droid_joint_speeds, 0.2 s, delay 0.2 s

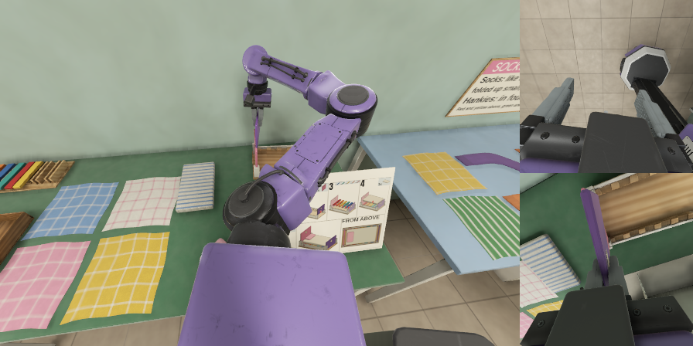R joints 68 138 106 91 -38 -110 81, 108 -719 272, 0 0 -100, -100 0 0, 12. L joints 92 113 120 124 -1 -159 85, 270 470 352, 0 0 -100, 0 -100 0, 94. Torso joints 754. Base. Head -86 48. Camera 55 -79 689, 5 -67 -74, -100 -7 0

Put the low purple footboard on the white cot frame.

[0.00, 0.00, 0.00, 0.00, 0.00, 0.00, 0.00, 1.00, 0.00, -0.01, -0.01, -0.01, -0.01, 0.00, 0.00, 0.00, 0.000, 0.000, 0.000, -0.52, 0.00, 0.00]
